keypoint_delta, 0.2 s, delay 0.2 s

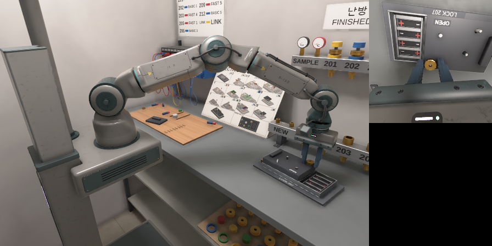R 406 449 664, 0 100 0, -71 0 71, 29. Base. Camera 511, -2 40 92, 100 5 0

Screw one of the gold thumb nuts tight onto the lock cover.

R499500501514500526486500472 B500500500
